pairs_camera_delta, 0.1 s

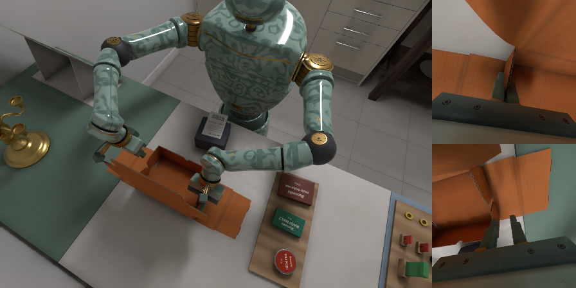R -274 30 774, 10 39 92, -88 -39 26, 25. L -57 225 768, -26 82 51, -89 -41 21, 2. Base. Camera 803, 1 -47 -88

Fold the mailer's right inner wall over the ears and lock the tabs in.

R: position x=-51 y=-13 z=+7 rotation rx=-5.2 ry=+5.2 rz=-2.3 grip=-7 | L: position x=-1 y=+2 z=+5 rotation rx=+0.5 ry=+0.2 rz=+0.0 grip=-2 | base forward=+0 left=+0 turn_left=+0.0
